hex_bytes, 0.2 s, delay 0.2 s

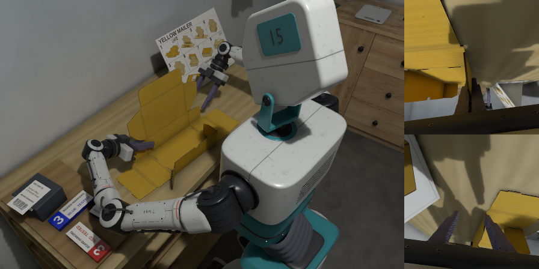R -15 976 1191, -47 76 -44, 72 5 -69, 66. L -201 981 937, 63 50 60, -72 8 69, 3. Base. Camera 1025, 0 70 71, 100 0 0

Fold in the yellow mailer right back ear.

7978DC8796E77568DB7B1800800800800800800FFF800800800
